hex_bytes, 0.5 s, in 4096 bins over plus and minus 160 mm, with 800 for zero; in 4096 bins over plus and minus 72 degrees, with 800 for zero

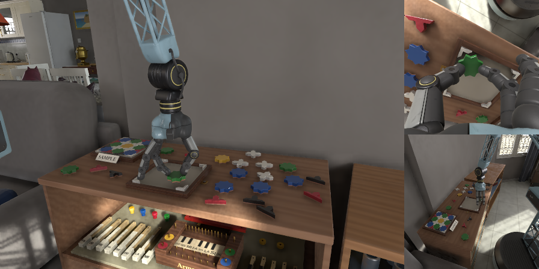R -93 349 755, 0 100 0, -100 0 0, 27, tips 0 -26 176, 30 97 175, 0 24 178, -30 97 175. Base. Camera 422, -1 31 95, 100 4 0

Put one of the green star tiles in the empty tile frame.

738A2E85E8058007D5EBA800800800800800800800800800800800800800800800
